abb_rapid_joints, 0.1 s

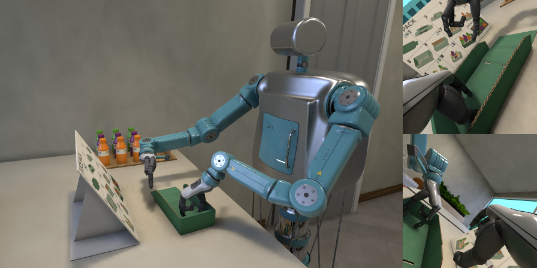R joints 45 20 -20 47 113 -75 -94, 569 -138 955, 18 69 -70, 18 67 72, 41, tips 16 7 123, 15 84 120, 6 44 72. L joints 39 12 -62 97 10 -77 49, 457 -8 869, -2 -2 -100, -96 27 2, 21, tips 16 -23 125, 14 -75 126, 6 -43 74. Torso joints 371. Base. Camera 787 809 1408, -39 -88 -27, -92 40 2
T_ROB_R: MoveAbsJ [45.3,20.2,-20.4,46.8,112.6,-74.7,-94.2], vmax, fine, tool0;
T_ROB_R: g_MoveTo 41.1;
T_ROB_R: Set_thumb [15.5,7.5,123.2];
T_ROB_R: Set_index [15.3,83.5,119.7];
T_ROB_R: Set_middle [6.2,43.7,72.4];
T_ROB_L: MoveAbsJ [39.0,12.4,-62.1,97.0,10.3,-76.9,49.5], vmax, fine, tool0;
T_ROB_L: g_MoveTo 21.1;
T_ROB_L: Set_thumb [15.7,-23.2,125.0];
T_ROB_L: Set_index [14.4,-75.2,126.3];
T_ROB_L: Set_middle [6.1,-43.3,73.9];
Set_torso [370.9];
Set_base [0.0,0.0,0.0];

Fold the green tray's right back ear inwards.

T_ROB_R: MoveAbsJ [45.5,20.1,-20.5,46.5,112.6,-74.7,-94.3], vmax, fine, tool0;
T_ROB_R: g_MoveTo 39.3;
T_ROB_R: Set_thumb [15.6,9.1,122.1];
T_ROB_R: Set_index [15.3,82.8,119.6];
T_ROB_R: Set_middle [6.2,43.7,69.5];
T_ROB_L: MoveAbsJ [39.1,12.3,-62.1,96.4,10.4,-76.8,49.3], vmax, fine, tool0;
T_ROB_L: g_MoveTo 22.7;
T_ROB_L: Set_thumb [14.8,-23.8,124.1];
T_ROB_L: Set_index [13.9,-78.8,126.5];
T_ROB_L: Set_middle [5.9,-43.6,73.8];
Set_base [0.0,-0.1,0.0];
